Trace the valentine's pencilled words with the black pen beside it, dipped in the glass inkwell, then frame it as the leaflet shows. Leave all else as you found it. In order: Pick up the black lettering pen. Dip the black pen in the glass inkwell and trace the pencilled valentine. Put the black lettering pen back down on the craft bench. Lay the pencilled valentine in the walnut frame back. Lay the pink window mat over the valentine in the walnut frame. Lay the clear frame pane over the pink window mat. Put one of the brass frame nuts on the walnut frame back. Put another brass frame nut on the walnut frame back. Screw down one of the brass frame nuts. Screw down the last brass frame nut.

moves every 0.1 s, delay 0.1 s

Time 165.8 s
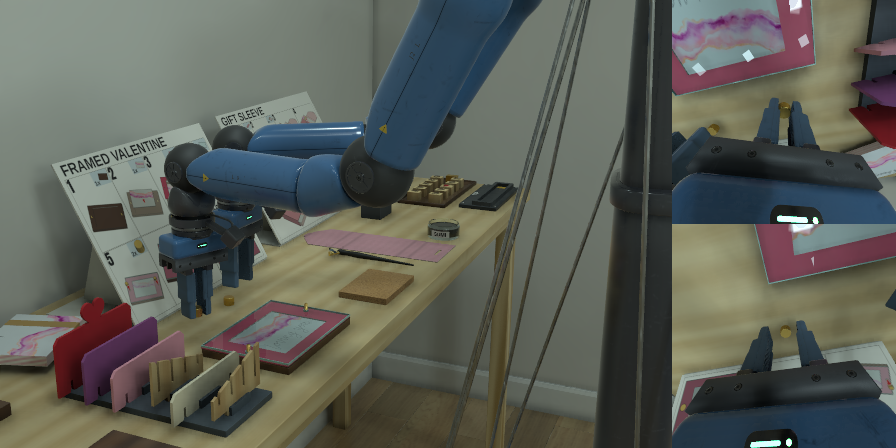C516 R455634613500600499457499410035e534561616 L446634575500600500425500434017e515567535

R495499503501500500500
hold
hold
R501512499
R500524499
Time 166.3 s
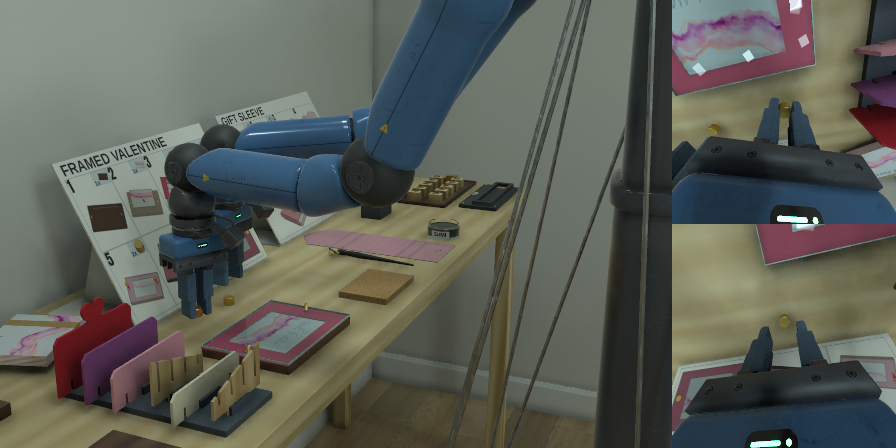C516 R454636613500600500457500410035e532560616 L447633575500600500425500434017e515567535

R500524499
R500518500
R500509500
R501502500
hold
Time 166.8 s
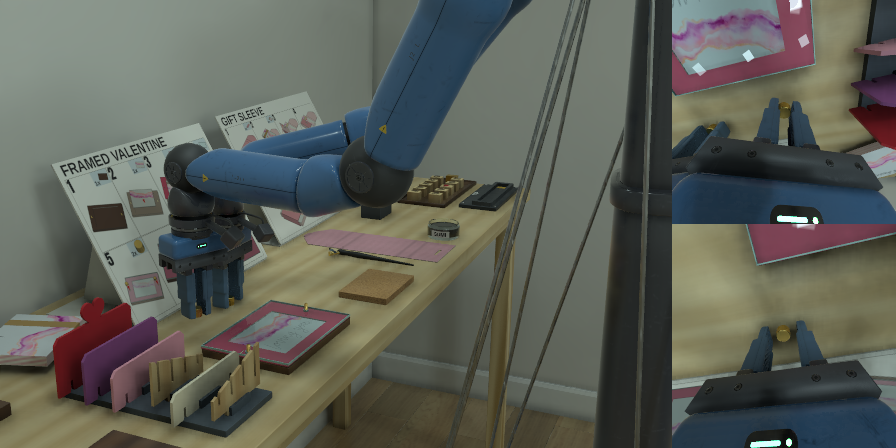C516 R454644613500600500457500410035e529558616 L446634575500600500425500434017e515567535

R501500500500500500493
hold
hold
hold
R500499500500500500493
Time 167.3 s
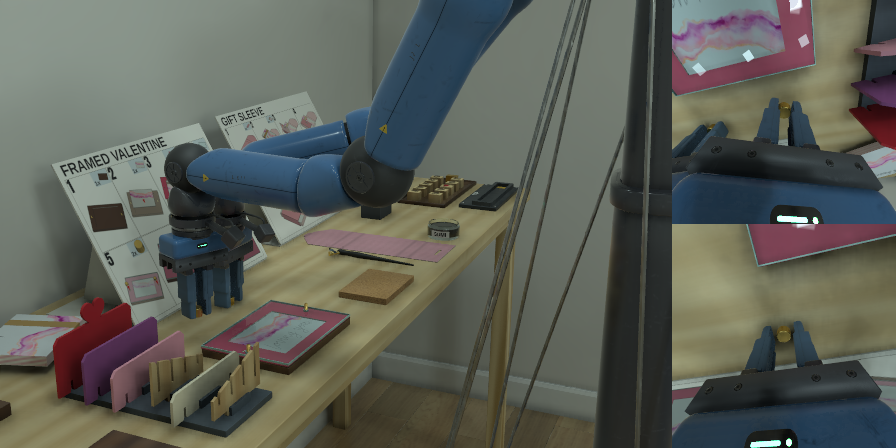C516 R454644613500600500457500410028e529558616 L446634575500600500425500434017e515567535

hold
R501499500500500500493
hold
R500500500500500500493
hold
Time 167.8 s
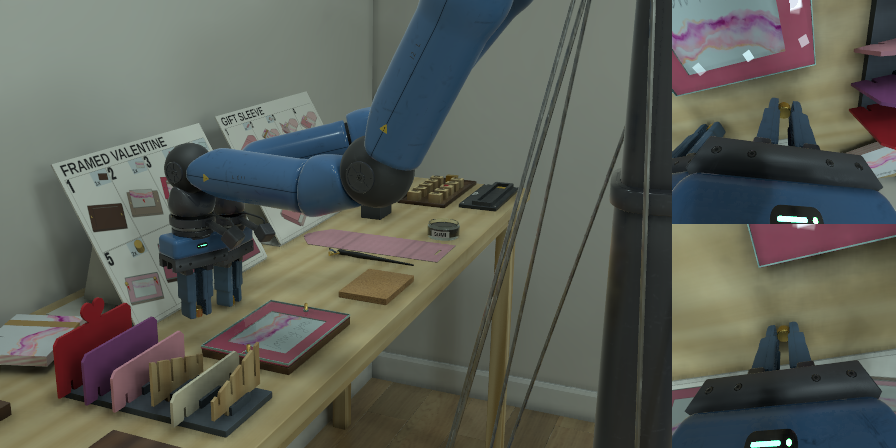C516 R454644613500600500457500410017e530558616 L446634575500600500425500434017e515567535

R500500500500500500493
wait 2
R501489499 L502497498500491500500
R501480499500499500500 L505495495500481500500
R503479497500492500500 L508493493500475500500
R506484495500484500500 L509492492500471500500
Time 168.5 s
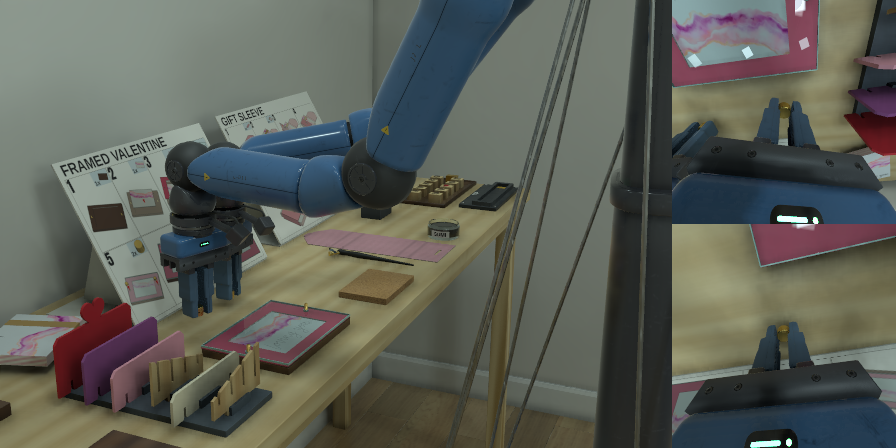C516 R454638613500600500459500409017e533560615 L448632574500600500439500421017e517568533

R508490494500477500500 L508491492500469500500
R509496493500471500500 L508491492500469500500
R509498493500469500500 L508492492500469500500
R509499493500469500500 L508492492500469500500
R510499492500468500500 L509493492500469500500
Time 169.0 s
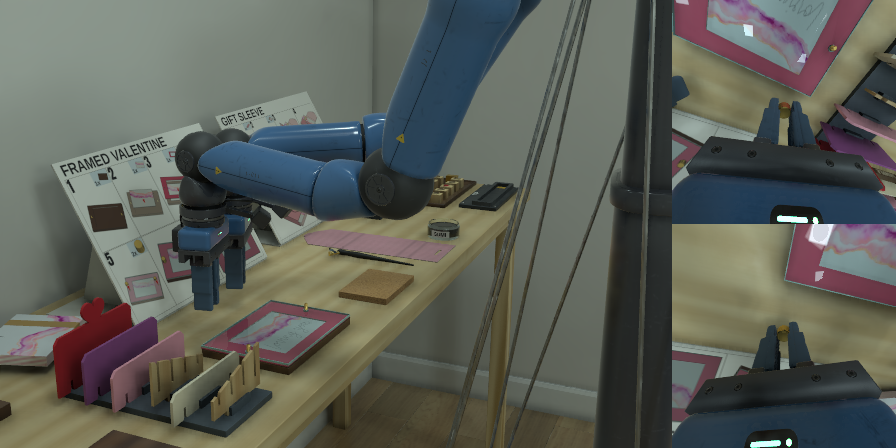C516 R459634609500600500507500400017e539564614 L452628570500600500493500400017e523570530

R511499492500468500500 L509493492500469500500
R511498492501468500500 L509494491500469500500
R511498493501468500500 L508495492500469500500
R511498493500469499500 L509497492500469500500
R511498493500469499500 L508498492500470500500
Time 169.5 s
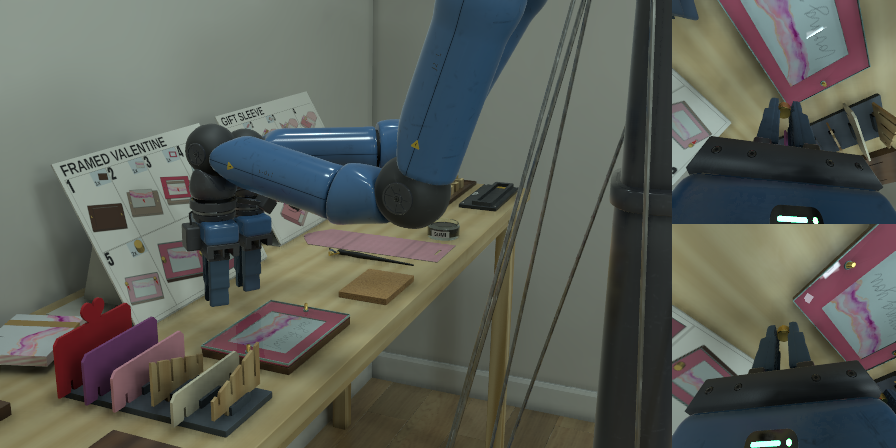C516 R465634605500600501563501422017e545567613 L457624565500600500550500413017e528572527

R511498493500468500500 L508499492500470500500
R512498494500468500500 L508499493500469500500
R512498494500469500500 L508500492500469500500
R512497494500469500500 L508502492500469500500
R513497494500468500500 L508502492501469500500
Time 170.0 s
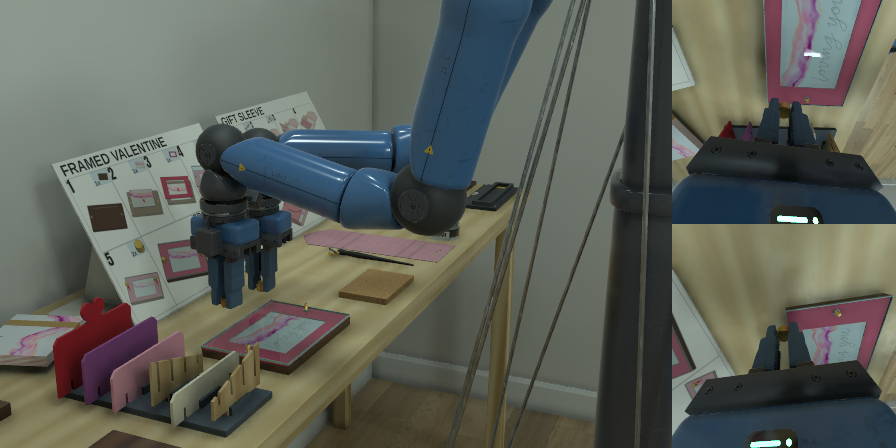C516 R471633602500600500596501471017e551569613 L461624561500600500589500455017e532573524

R512497494500468500500 L509503492500469500500
R512497494500468500500 L509503492500469500500
R512496495500468500500 L508503493500469500500
R513496495500469499500 L508504493500469500500
R513496495500469499500 L508503492500470500500
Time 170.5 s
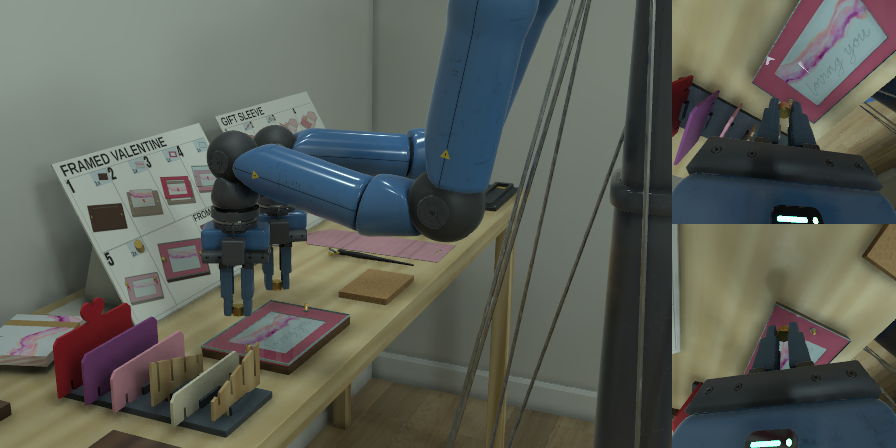C516 R478631599500600500595500531017e557571613 L466626557500600500599500513017e538574521

R514496495500468500500 L507503492500473500500
R514496495500468500500 L506502494500478500500
R513496495500468500500 L504501497500487500500
R513496496500469500500
R512496497500473500500
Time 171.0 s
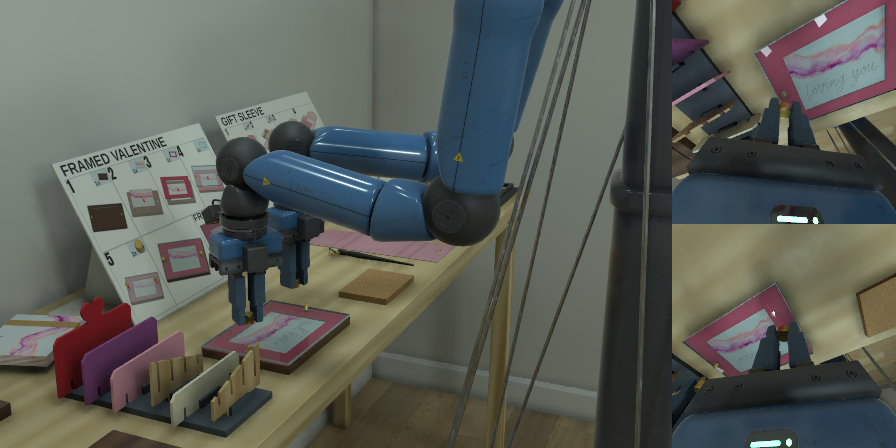C516 R485629596500600500560500580017e564573613 L469627554500600500587500549017e541575519

R510497497500478500500
R505498498500487500500
hold
hold
R500505501 L500505501
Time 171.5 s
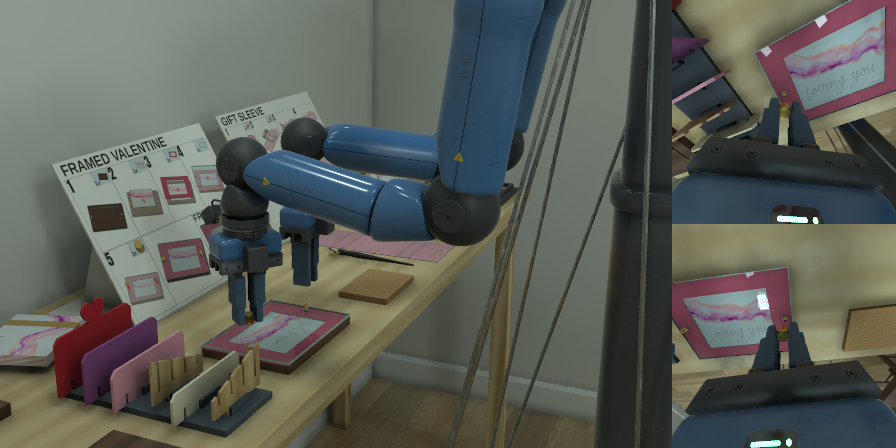C516 R488628595500600500537500593017e566574613 L469627554500600500587500549017e541575519

R500510502 L500510501
R500512501 L500512500
R500512500 L500512500
R500511500 L500511500
R500508500 L500509500
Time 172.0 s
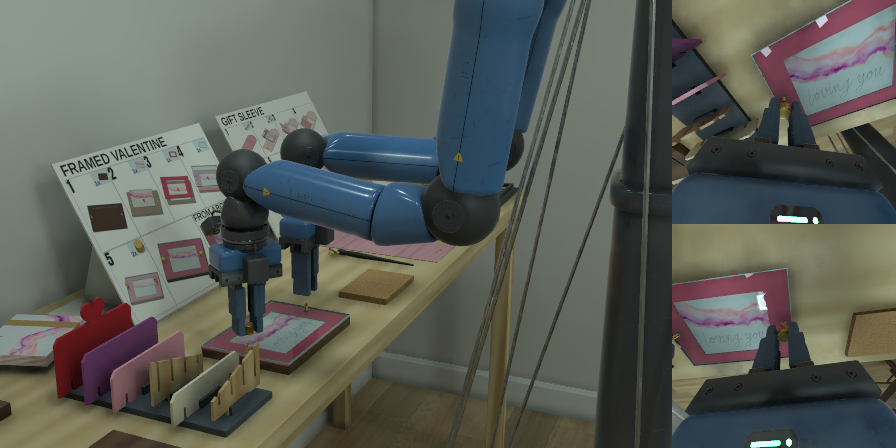C516 R488633596500600500537500593017e566574613 L469633554500600500587500549017e541575519

R500505500 L500505500
R500503500 L500503500
hold
hold
hold
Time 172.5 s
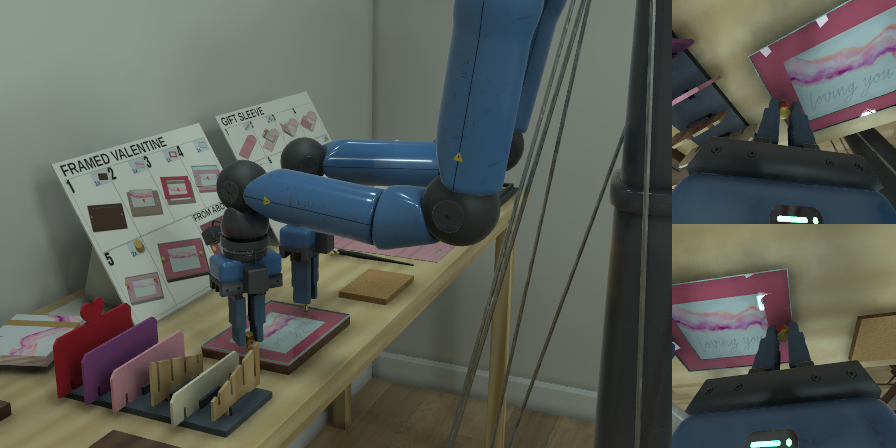C516 R488636596500600500537500593017e566574613 L469635554500600500587500549017e541575519

R500500500
hold
R500501500 L500501500
R500502500 L500502500
R500503500 L500503500
R500503500 L501503500
R501505500 L501503500
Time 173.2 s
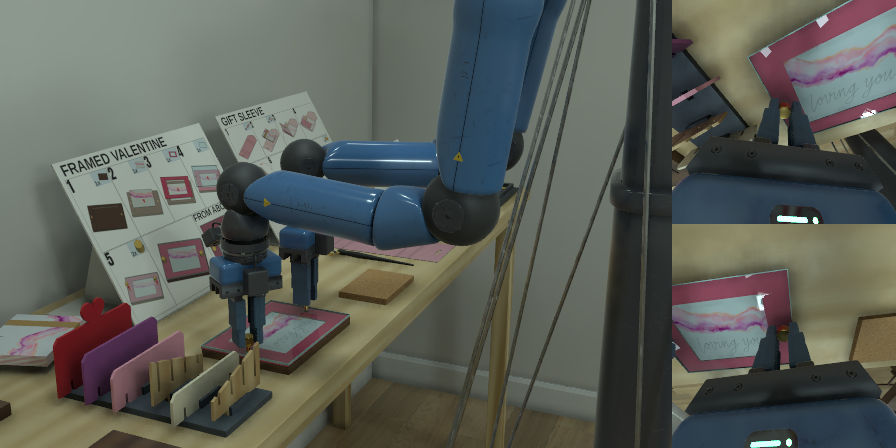C516 R488636596499600500537500593017e566573613 L469637554500600500587500549017e541575519

R501506500 L500504500
R501507500 L499504500
R502508500 L499503500
hold
hold
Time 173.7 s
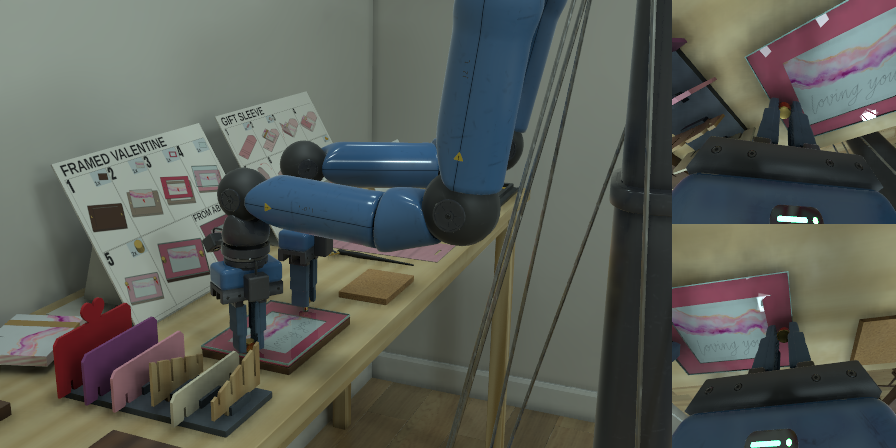C516 R488638596499600500537500593017e566574613 L469638554500600500587500549017e541575519

hold
hold
L500501500
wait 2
R501502499500523499500 L500501500500523500500
R501502499500546499500 L499501500500546500500
R501502500499554500500 L499501500500555500500
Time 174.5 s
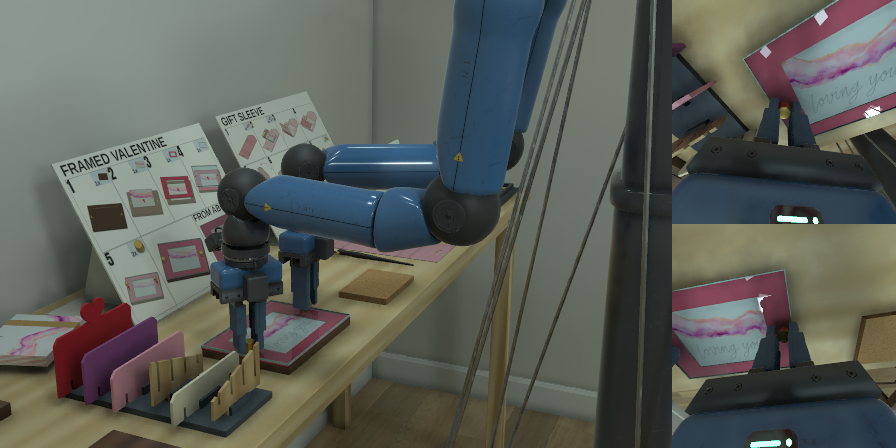C516 R488638596500600501558500582017e566573613 L469638554500600500596500527017e541575519

R500501499499555500500 L499501500500555500500
R500501499500556500500 L499501500500556500500
R500500500500556500500 L500500500500556500500
R500500500500555500500 L500500500500555500500
R500500500500555500500 L500500500500555500500
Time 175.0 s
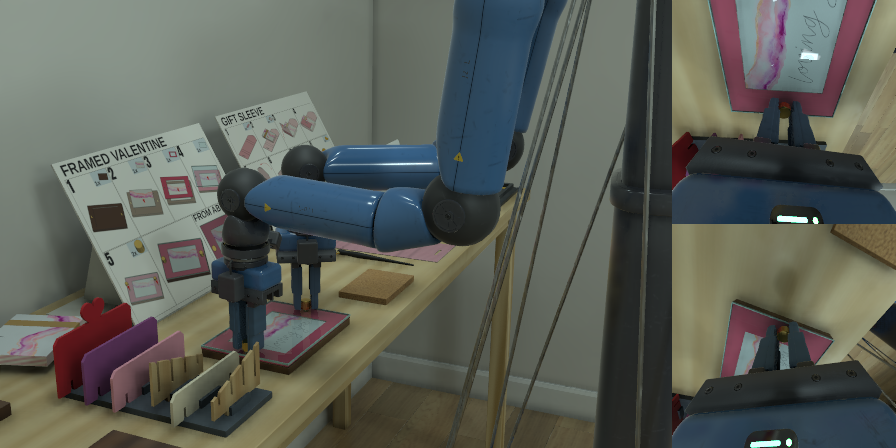C516 R488639596500600500600500491017e566574613 L469638554500600500572500430017e541575519

R500500500499555500500 L500500500500555500500
R500500500499555500500 L500500500500555500500
R500499500500555500500 L499500500500555500500
R500499500500556500500 L499500500500555500500
R500499500500556500500 L500500500500555501500
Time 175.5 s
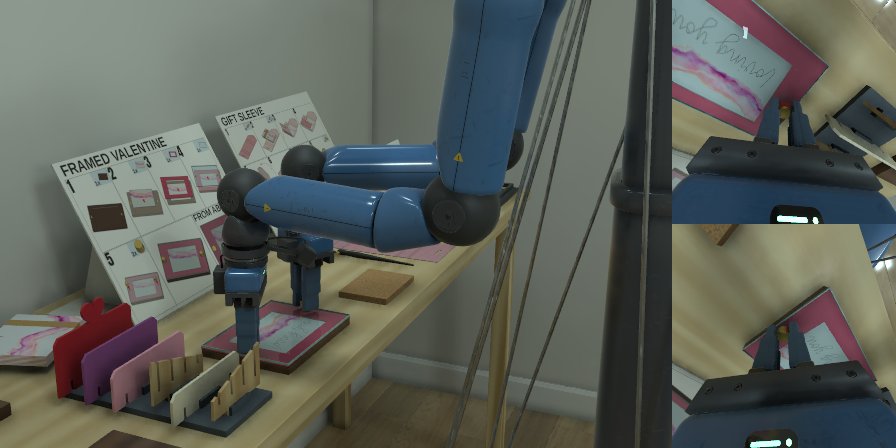C516 R488639596500600500543500410017e566574613 L469638554500600500476500403017e540575519

R500499500500555500500 L500500500500556501500
R500499500500555500500 L500500500500555500500
R500499500500555500500 L500500500499555500500
R500499500500555500500 L500500500499555500500
R500499500500555501500 L500500500500555500500
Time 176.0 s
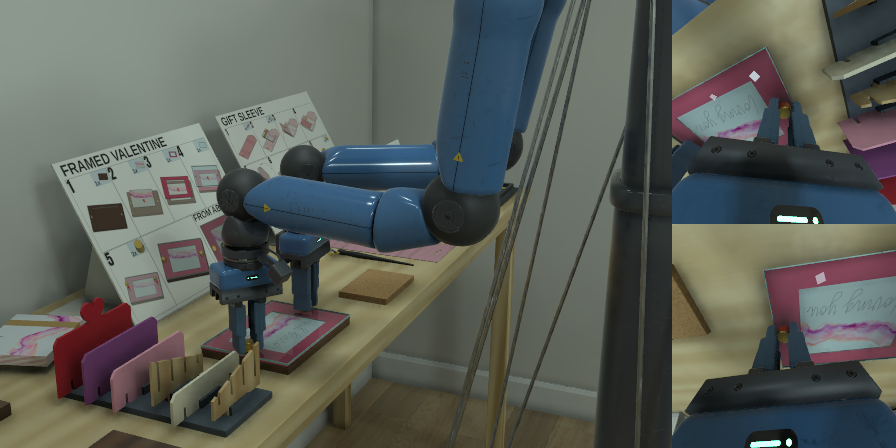C516 R488639596500600500443500418017e566573613 L469638554500600500404500472017e540575519

R500499500500555501500 L500500500500555500500
R500499500500555500500 L500500500500556500500
R500499500500555500500 L501500500500556500500
R500499500500556501500 L501500500500555500500
R500499500500556501500 L501500500500555500500
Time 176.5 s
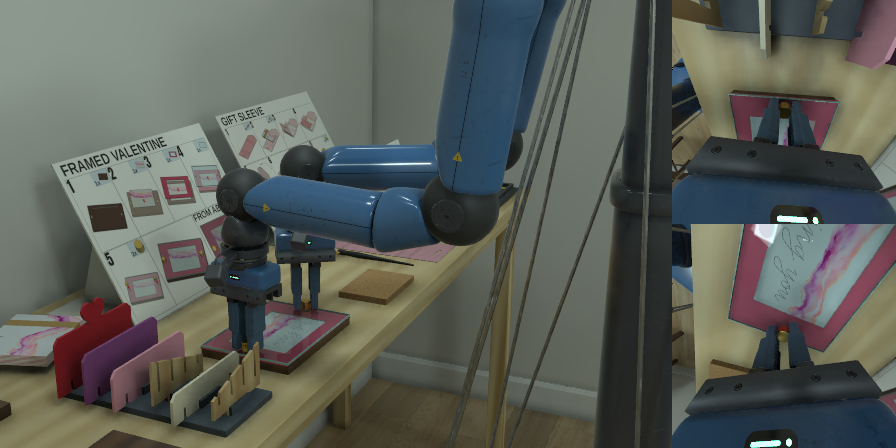C516 R488639596500600500400500507017e566574613 L469639554500600500427500569017e540575519

R500499500500555500500 L501500500500555500500
R500499500500555500500 L501500500500555500500
R500499500500552501500 L501500500500552500500
R500499500500532501500 L500500500500532500500
R500499500500511500500 L500500500500511500500
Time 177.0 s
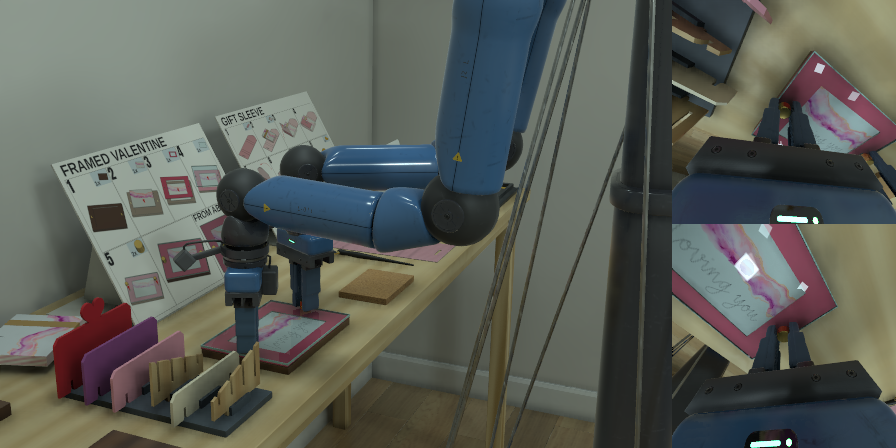C516 R488639596500600500451500587017e566574613 L469639554500600500516500599017e540575519

hold
hold
R500499500500500500510 L501500500500500500510
L501500500500500500509
hold
hold
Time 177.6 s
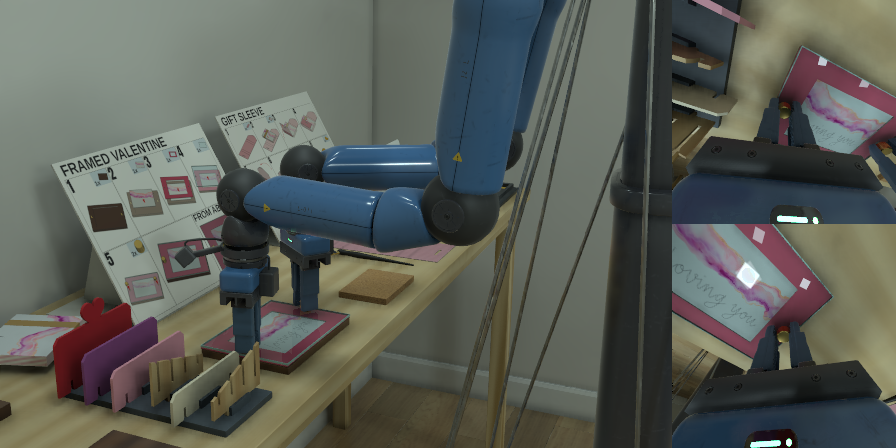C516 R488638596500600500454500589027e566573613 L469639554500600500520500598021e541575519

R501500500500496500500 L500499500500496500500
R500500500500477500500 L499499500500477500500
R500500500500456500500 L499499500500456500500
R500500500500447500500 L500500500500447500500
R500500500500445500500 L500500500500445500500
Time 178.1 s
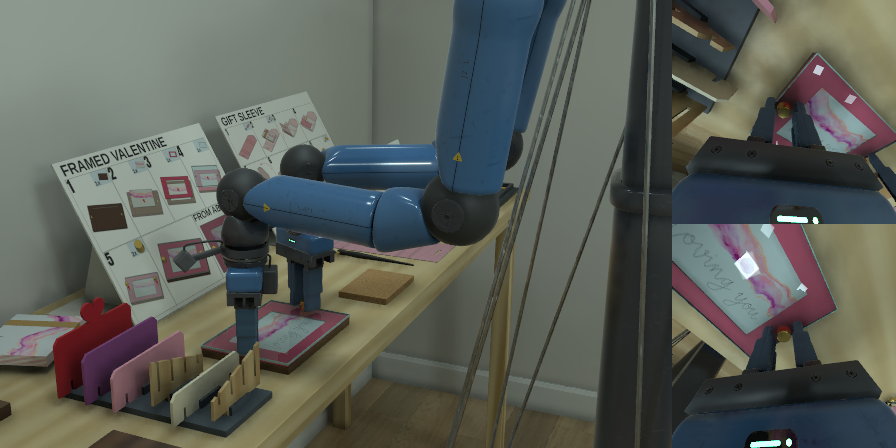C516 R488638596500600500420500561027e566574613 L469638554500600500476500597026e540575519

R500499500500445500500 L500500500500445500500
R500499500500445500500 L500500500500445500500
R501500500500445500500 L501500500500445500500
R501500500500445500500 L501499500500445500500
R500500500500445500500 L500499500500445500500
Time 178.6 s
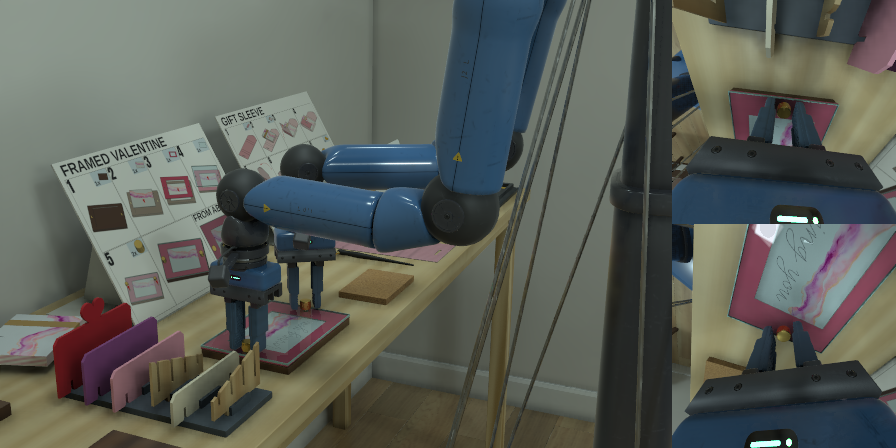C516 R488638596500600500408500462027e566574613 L469639554500600500404500529026e541575519

R500500500500445500500 L500500500500445500500
R500500500501444500500 L500500500500445500500
R500499500501444500500 L500500500500445500500
R500499499500445500500 L500500500500444500500
R500500500500445500500 L500499500500444500500
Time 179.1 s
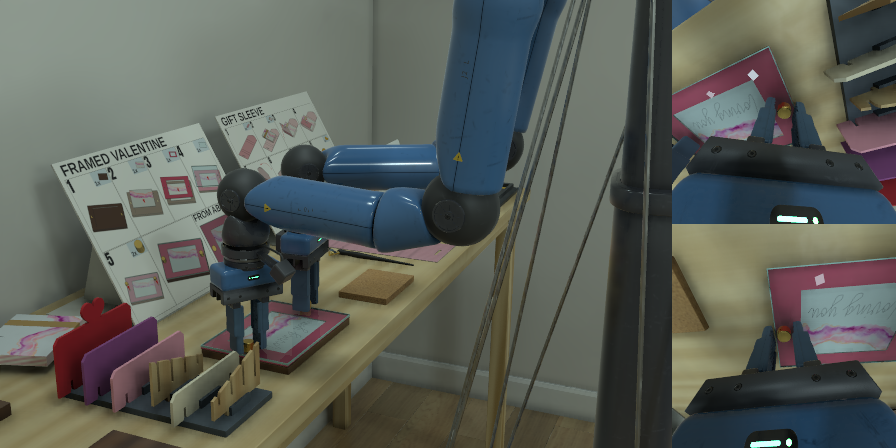C516 R488638596500600500487500401027e566574613 L469639554500600500427500432026e541575519

R500500500500445500500 L500499500500445500500
R500500500500445499500 L500500500500445500500
R500500500501445500500 L500500500501445500500
R500500500501445500500 L500500500501445500500
R501500500500445500500 L500500499500445500500
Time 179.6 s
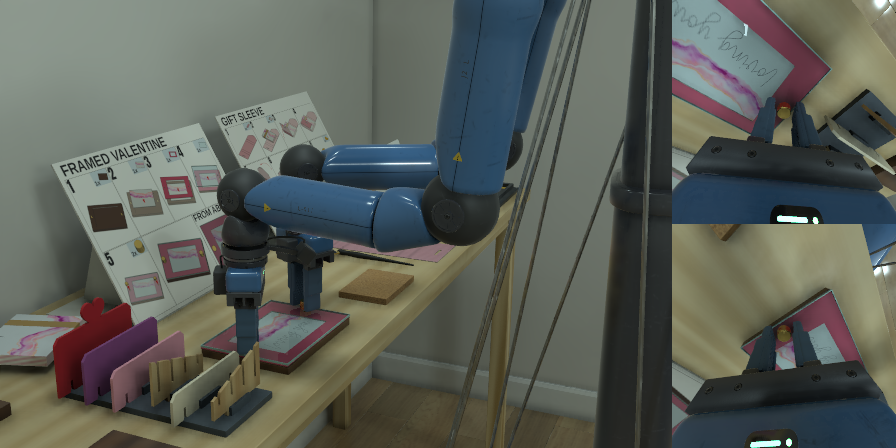C516 R488639596500600500579501439027e566574613 L469639554500600500523500403026e541575519

R500499500500445500500 L500500500500445500500
R500499500500445500500 L500499500500445500500
R500500500500445500500 L501499500500445500500
R500500500500445500500 L500500500500445500500
R500500500500445500500 L500500500500445500500
